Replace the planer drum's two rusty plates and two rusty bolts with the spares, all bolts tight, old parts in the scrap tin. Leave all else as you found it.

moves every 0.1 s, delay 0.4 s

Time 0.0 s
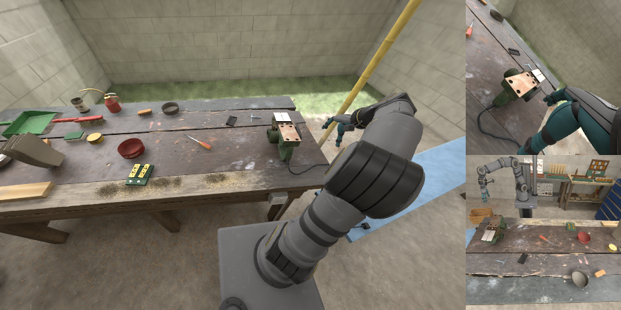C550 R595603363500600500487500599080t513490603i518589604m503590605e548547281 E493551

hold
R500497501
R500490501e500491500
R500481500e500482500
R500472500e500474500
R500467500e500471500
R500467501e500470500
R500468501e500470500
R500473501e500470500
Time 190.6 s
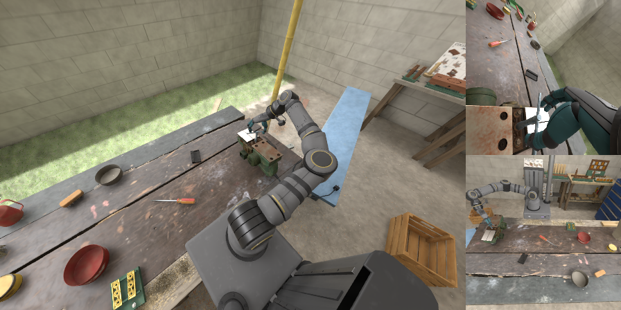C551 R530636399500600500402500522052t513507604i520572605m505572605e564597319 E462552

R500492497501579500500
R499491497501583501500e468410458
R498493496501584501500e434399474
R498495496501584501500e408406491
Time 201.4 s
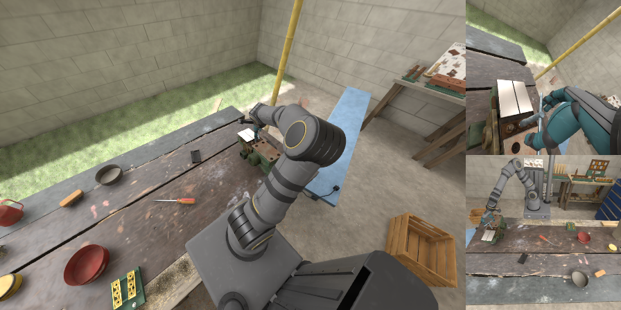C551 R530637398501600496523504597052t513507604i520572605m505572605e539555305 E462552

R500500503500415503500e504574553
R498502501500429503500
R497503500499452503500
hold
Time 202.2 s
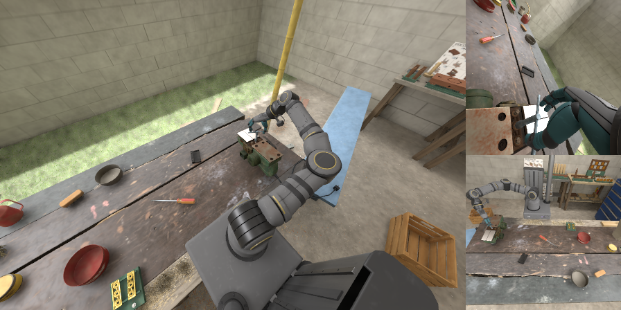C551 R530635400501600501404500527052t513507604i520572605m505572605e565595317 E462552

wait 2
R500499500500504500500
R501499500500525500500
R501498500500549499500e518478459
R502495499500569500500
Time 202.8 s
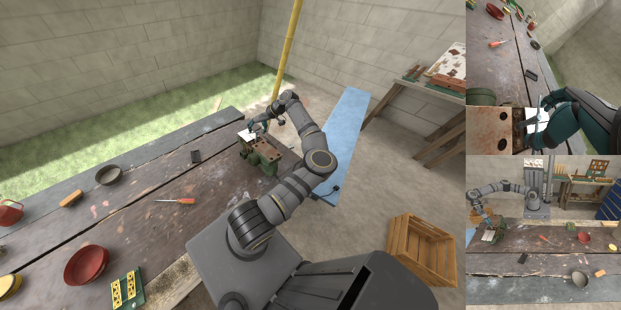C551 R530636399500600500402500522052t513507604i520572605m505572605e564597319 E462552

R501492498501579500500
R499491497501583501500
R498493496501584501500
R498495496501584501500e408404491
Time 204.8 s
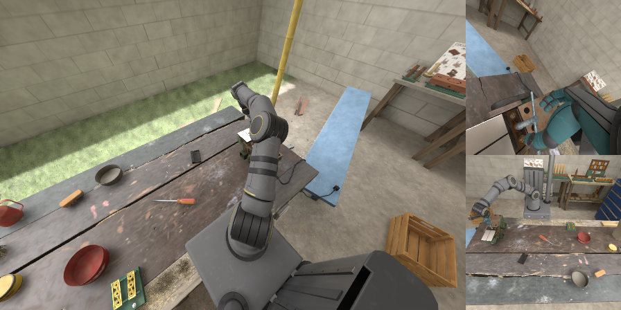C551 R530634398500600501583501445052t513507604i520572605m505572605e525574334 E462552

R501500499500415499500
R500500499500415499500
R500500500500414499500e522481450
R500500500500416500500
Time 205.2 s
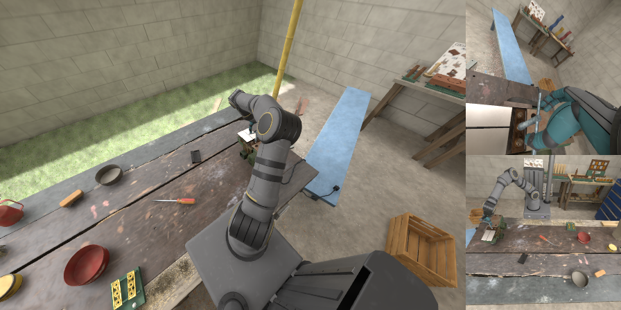C551 R530636398499600501600501506052t513507604i520572605m505572605e528565326 E462552

R500500502500417500500e566522469
R501498504502418500500
R502495505503419501500
R504493506503419502500
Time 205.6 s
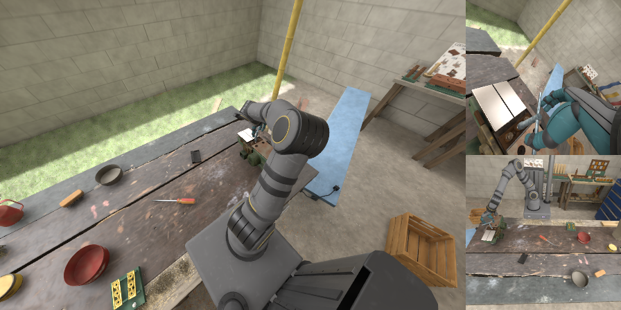C551 R531636398500600499559501581052t513507604i520572605m505572605e533554309 E462552

R503493505502417502500
R501497504501416503500e527590541
R499500502500416503500e500573554
R498502500500434504500
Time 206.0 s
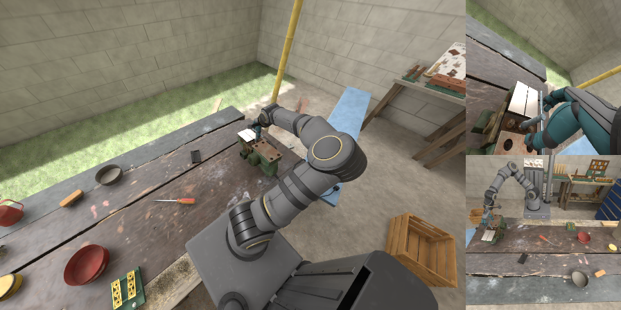C551 R530637398502600497477503597052t513507604i520572605m505572605e554564302 E462552

hold
R499501499499499502500
R500500499499536501500
R501496499500563500500
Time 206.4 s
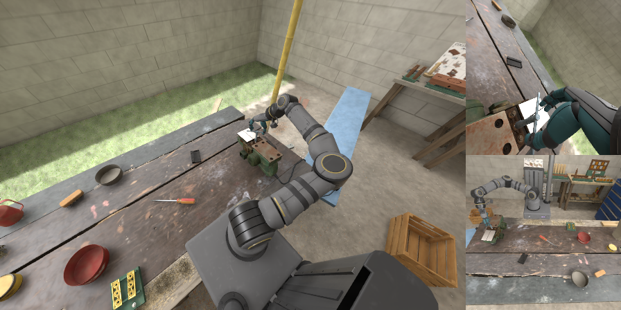C551 R530635400503600500412502547052t513507604i520572605m505572605e567591311 E462552

R501494497500577500500e500435447
R500492496501583501500e474414455
R499493496501584502500e442400470
R498494496501585502500e412402487
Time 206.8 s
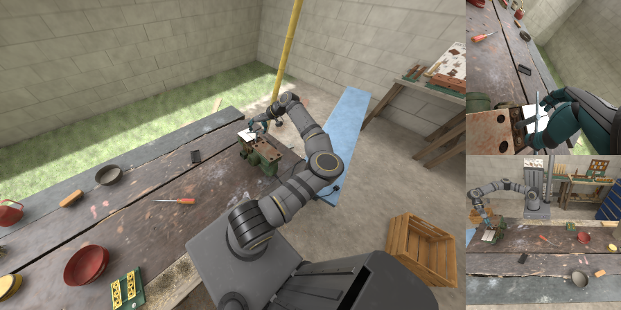C551 R530635400501600500410501544052t513507604i520572605m505572605e566595316 E462552

R499495497502585501500e400421503
R500493498503585500500e411450515
R501491499504586499500e435478526
R501491500504586498500e459500538
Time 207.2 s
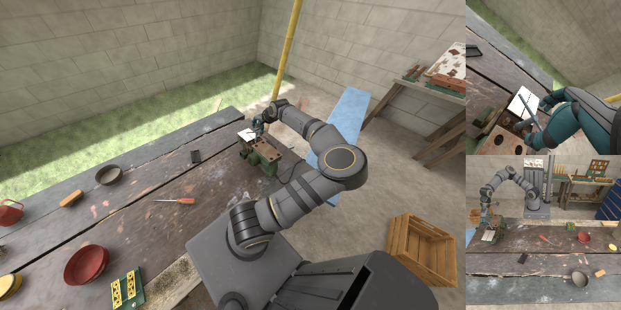C551 R530633399501600498474502596052t513507604i520572605m505572605e562573302 E462552

R500493501503587498500e474517550
R498496501501587498500e481530558
R496498500500586498500e482540562
R495501499499586498500e481549563
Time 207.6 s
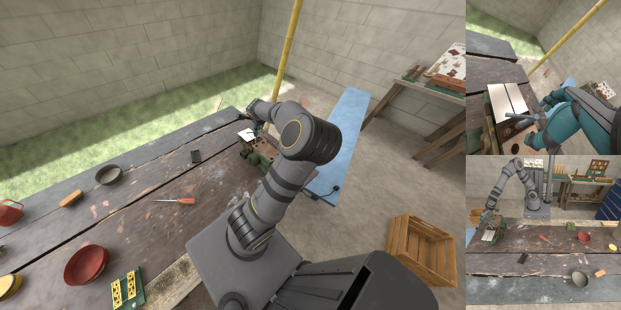C551 R531633398498600498557503582052t513507604i520572605m505572605e537554305 E462552

R495504498498584498500e480555559
R495510498497565498500
R496515498497541499500
R497514498498519499500
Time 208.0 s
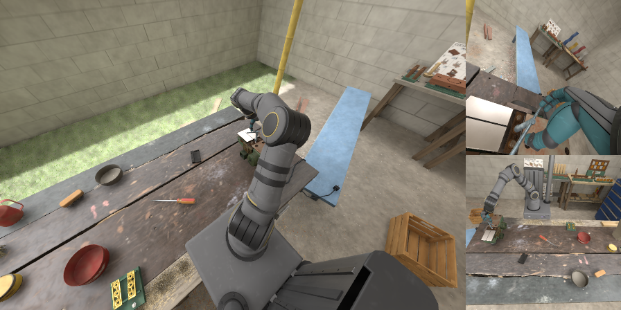C551 R531631398498600502600502506052t513507604i520572605m505572605e530560319 E462552

hold
hold
hold
hold
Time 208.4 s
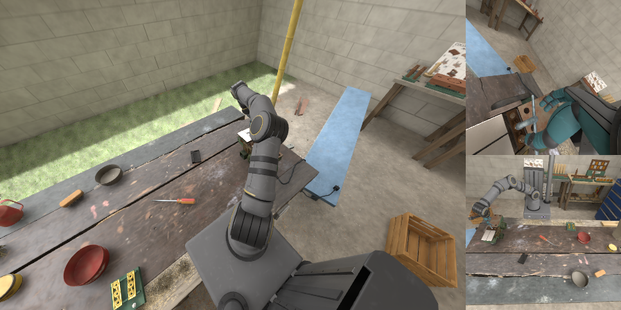C551 R530634398500600501583501444052t513507604i520572605m505572605e525574334 E462552

hold
R501500500500476500500
R502500500500451500500e512466471
R502499500500429500500
R502498499500420500500
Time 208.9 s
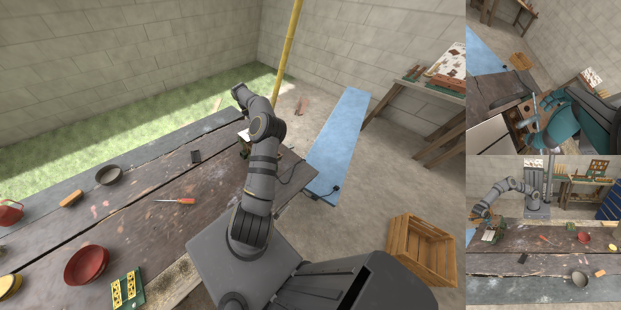C551 R529635398500600500581500441052t513507604i520572605m505572605e524576336 E462552

R501499499500416499500e517454442
R501499499500415499500
R501500499500415499500
R501500500500415499500e522481450
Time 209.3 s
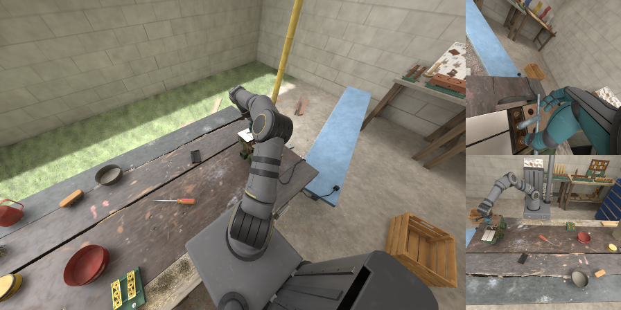C551 R530636398499600500596501474052t513507604i520572605m505572605e527569330 E462552

R500501500500416500500
R500500501500417500500e566522469
R501498503502419501500
R502495506503419501500
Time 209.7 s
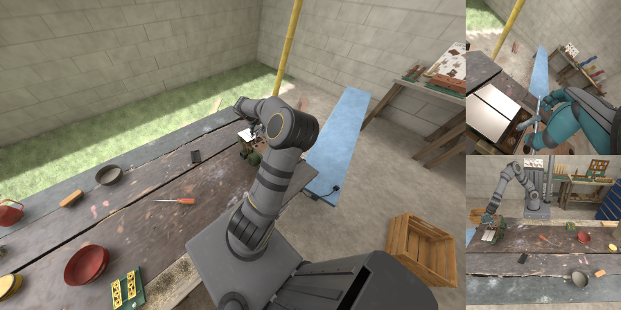C551 R531636398499600500582501557052t513507604i520572605m505572605e532556313 E462552

R504493506503419502500
R503494505502417502500
R502497503501416503500e527590541
R499500502500416503500
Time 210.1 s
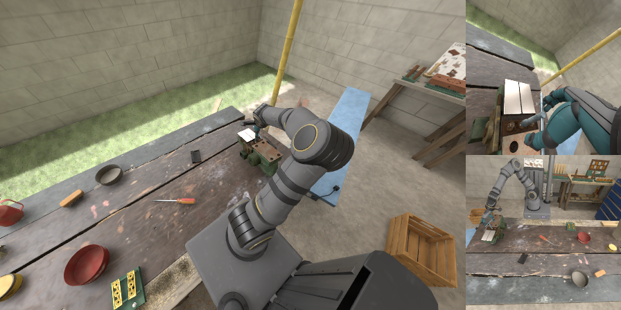C551 R530637398501600496508504600052t513507604i520572605m505572605e547558303 E462552

R498502501500434504500
hold
R499501499499500502500
R500500498499536500500e513484470
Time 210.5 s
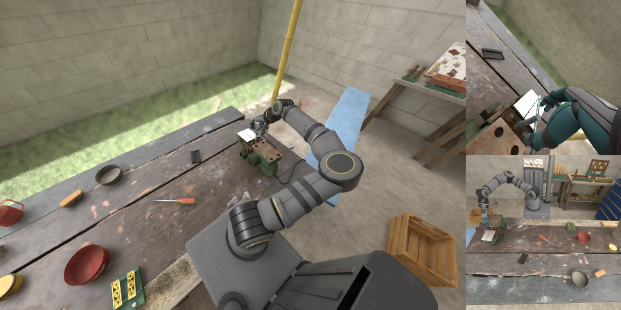C551 R530635399503600499431503572052t513507604i520572605m505572605e567585307 E462552

R501497498499563500500
R501493497500577500500
R500492497501583501500e474415455
R499492496502584501500e441400470
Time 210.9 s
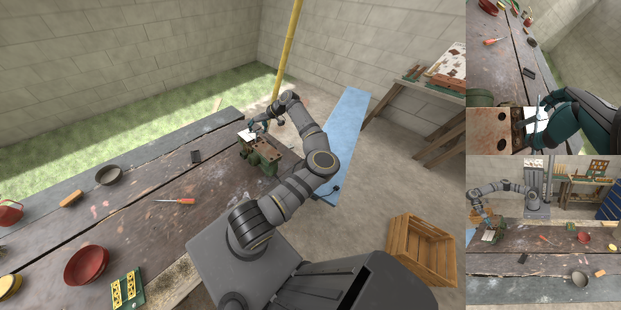C551 R530635400500600501404500527052t513507604i520572605m505572605e565596318 E462552

R498495496502585502500e413403487
R499495497502585501500e401421502
R500493498503585501500e411450515
R501491500503586499500e435478526
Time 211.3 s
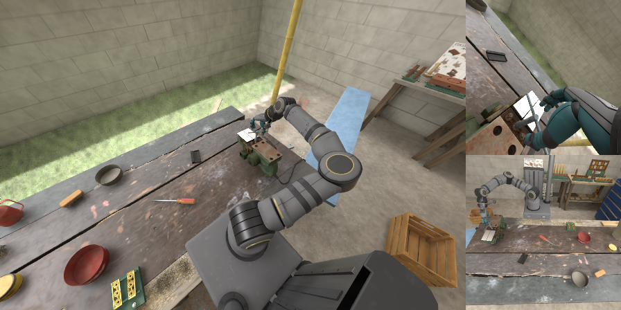C551 R531634399502600499444502583052t513507604i520572605m505572605e566581305 E462552

R500491500504586498500e459500538
R499493501503587497500e474517550
R498496500502586497500e481530558
R496498500500586498500e482540562
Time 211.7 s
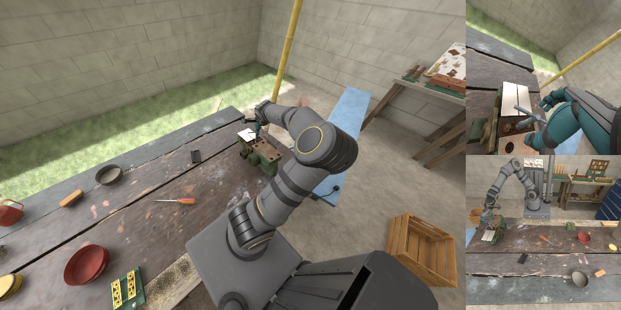C551 R530634398499600496528504596052t513507604i520572605m505572605e541555303 E462552

R496501499499586498500e481549562
R495504499498584499500e480556559
R495510498498566498500
R496514498498539499500
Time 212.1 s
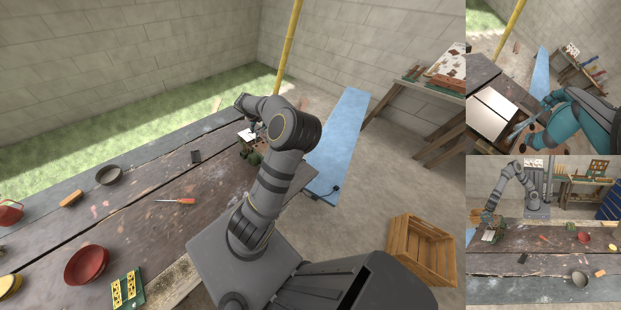C551 R531631398498600500592502539052t513507604i520572605m505572605e531557315 E462552

R498513498498500499500
R500508499499463499500e508477481
R502504499500437499500e515459462
R501501499500423499500e517452449
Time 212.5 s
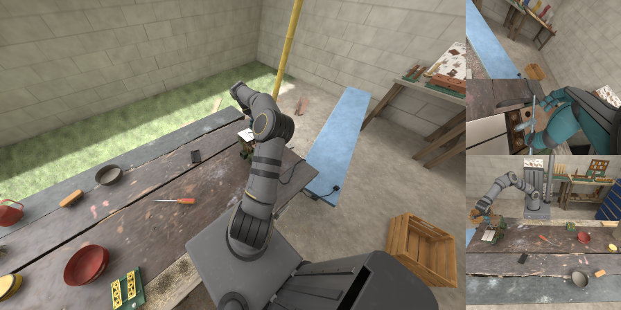C551 R530632398499600502590502455052t513507604i520572605m505572605e526571332 E462552

R501500499500417500500
R501499499499415499500
R501499499499415499500e515468442
R500500499500415499500
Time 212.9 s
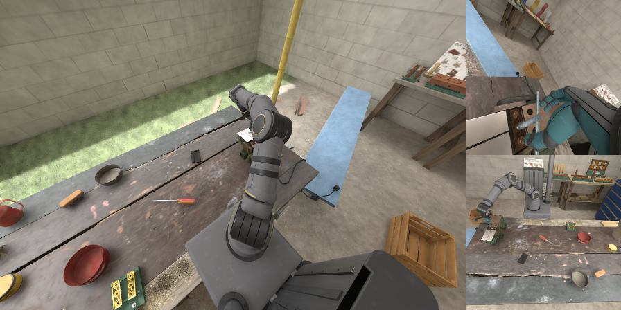C551 R530635398500600501595500470052t513507604i520572605m505572605e527569330 E462552

R500501500500415500500e535494457
R500501501500416500500
R500498504501418500500e586546477
R502495506503419501500
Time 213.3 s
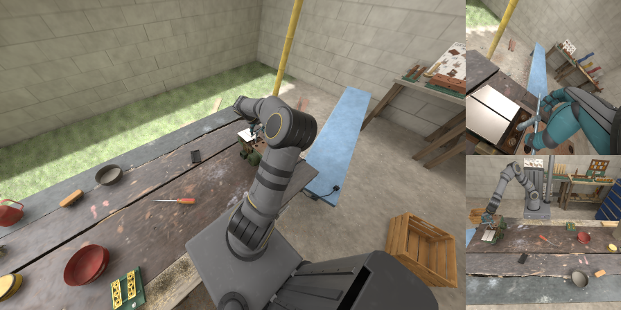C551 R531635398499600500585500553052t513507604i520572605m505572605e531556314 E462552

R503493506503419502500
R504493505503418503500
R502496503502416503500
R500500502500415503500
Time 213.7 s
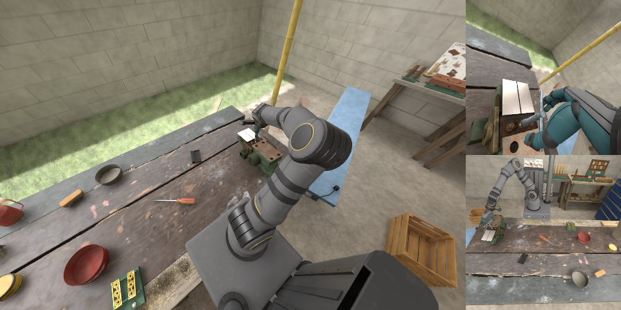C551 R530637398501600496513504599052t513507604i520572605m505572605e545557303 E462552

R498502501500429503500e488551552
R497502500499453503500
hold
hold
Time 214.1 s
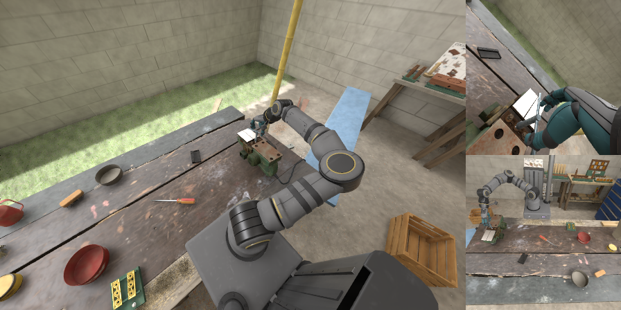C551 R530635399503600499434502575052t513507604i520572605m505572605e567584306 E462552

hold
hold
R499500500500503500500
R500500500500524500500
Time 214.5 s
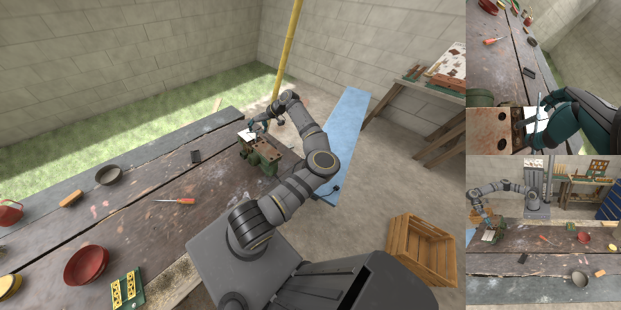C551 R530635399500600501403500525052t513507604i520572605m505572605e564596318 E462552

R501498500500549500500
R502496499500569500500e513454447
R501493497501579500500e496432448
R500492497501583501500
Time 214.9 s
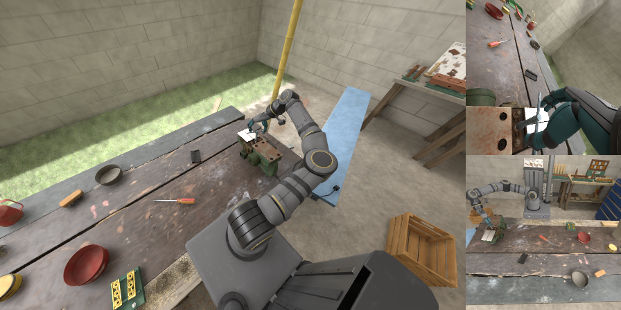C551 R530635399500600500403500523052t513507604i520572605m505572605e564597319 E462552

R498492496501584501500
R498494496501584501500
R499494497502584501500e401426505
R500493498503585500500e417456517
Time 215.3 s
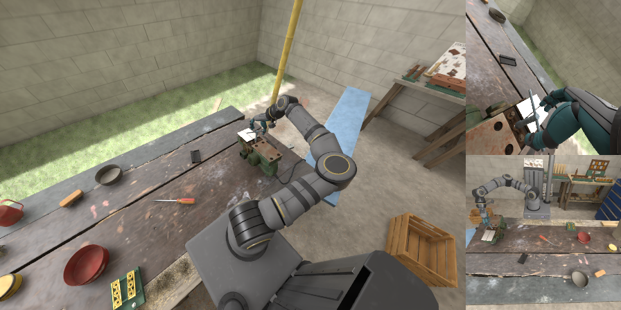C551 R531634400502600499431502572052t513507604i520572605m505572605e567586307 E462552

R501491500504586499500e442484528
R500492500504587498500e464505541
R499494501503587497500e476520551
R497497500501586497500e482532559
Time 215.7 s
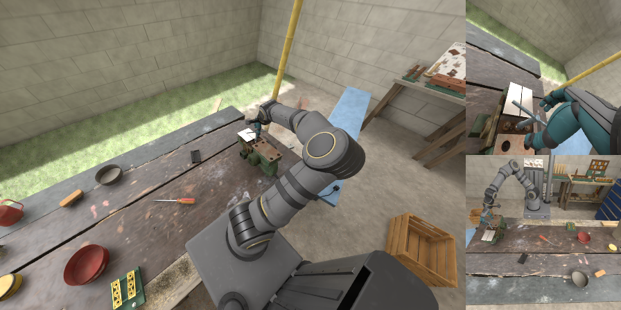C551 R530633398500600496510504599052t513507604i520572605m505572605e546558302 E462552

R496499499500586497500
R495502499498586498500
R495505499498581498500
R495510498498560499500e487546542
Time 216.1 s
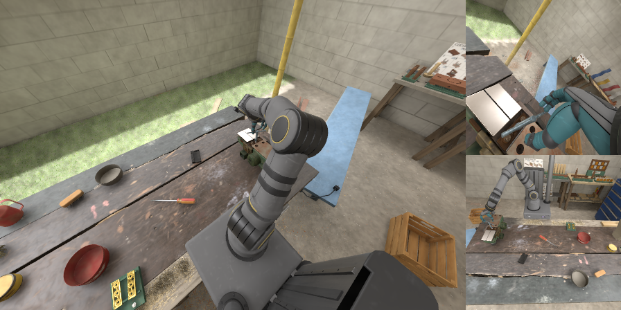C551 R531631398497600500584502554052t513507604i520572605m505572605e532555312 E462552

R496514498498532499500
R499512498499492499500
R500508499499457499500
R501503499500433500500e515457459
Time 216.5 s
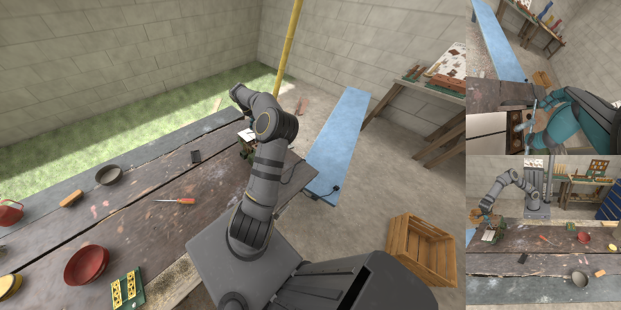C551 R530631398499600502595502469052t513507604i520572605m505572605e526568329 E462552

R501500499500421500500
R502499499500417499500
R501499499500415499500e515461441
R501500499499414499500
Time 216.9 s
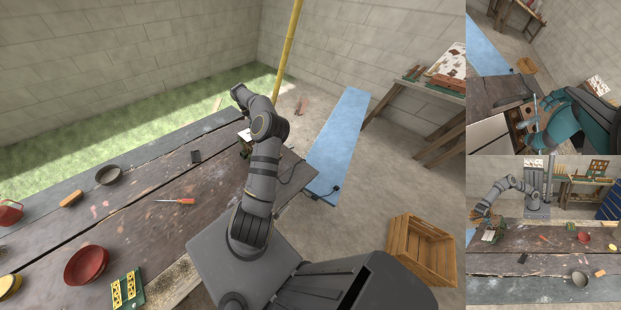C551 R530635398500600501590500457052t513507604i520572605m505572605e525572332 E462552

R500501500499414499500e523482450
R500501500500416499500
R500500502501417500500e565522469
R501498504502419501500
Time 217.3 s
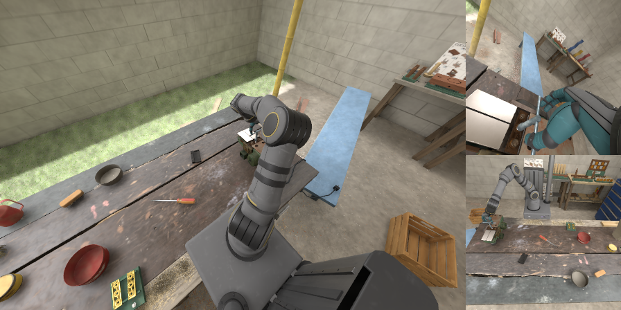C551 R531635398499600501593500537052t513507604i520572605m505572605e530558317 E462552

R502495505503419501500
R504492506503419502500
R503493505503417502500
R502497504501416503500e527589541
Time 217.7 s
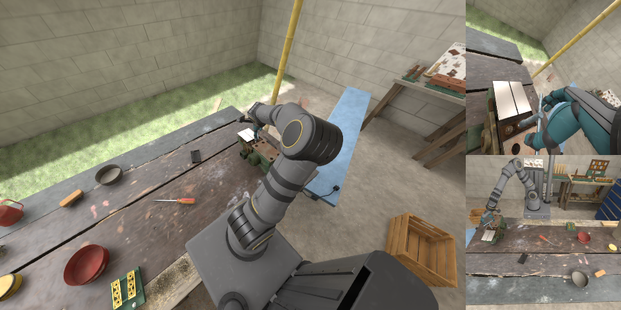C551 R530636398500600497529503596052t513507604i520572605m505572605e540555304 E462552

R499500502500416503500e500572555
R498502500500434503500
R497503499499459503500
R499502499499499502500
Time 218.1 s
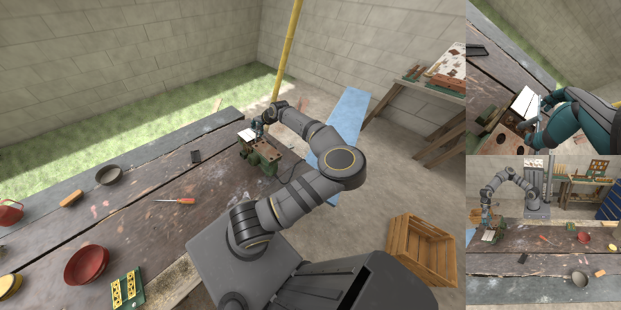C551 R530635399503600499448503586052t513507604i520572605m505572605e565578304 E462552

R500500499499536501500
R501496498500563500500
R501493497500577501500e500437447
R500492497501583501500e475416455
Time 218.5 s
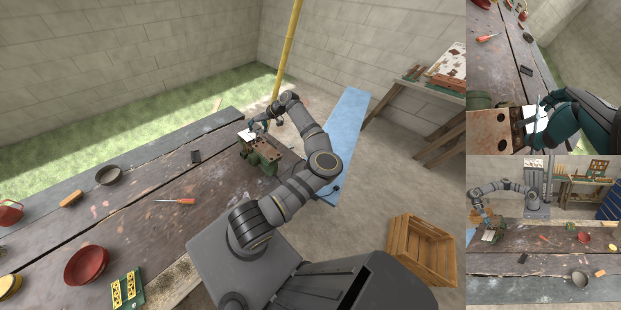C551 R530635400501600501404501529052t513507604i520572605m505572605e565596317 E462552

R499493497501584502500e442402470
R498494496501585502500e413402488
R499495496502585501500e401420502
R500493498503585500500e411449515
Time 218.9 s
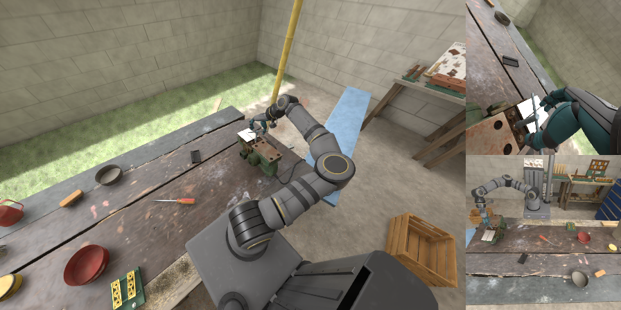C551 R531634400502600500427502569052t513507604i520572605m505572605e568587308 E462552

R501492499504586499500e434478526
R500491501504586498500e458501538
R500493501503587498500e474517549
R498496500501586498500e481530558
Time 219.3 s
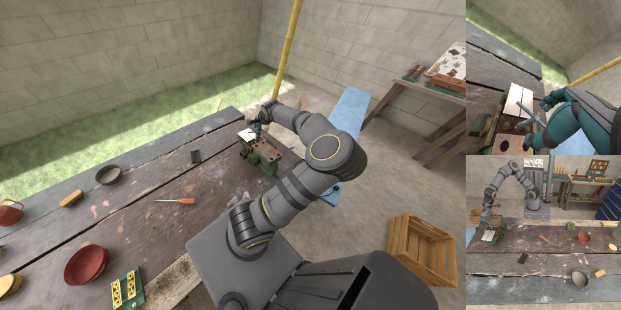C551 R530633398500600497506503600052t513507604i520572605m505572605e548559302 E462552

R497498500500586498500e482540562
R496501499499586498500
R495504499498584498500
R495509498498566498500
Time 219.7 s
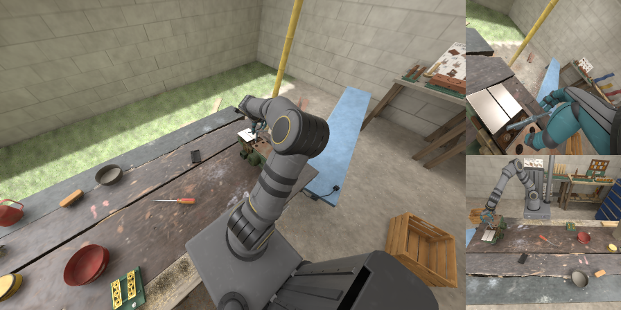C551 R531631398498600499581502559052t513507604i520572605m505572605e532555311 E462552

R495514498498541498500
R497513498
hold
hold
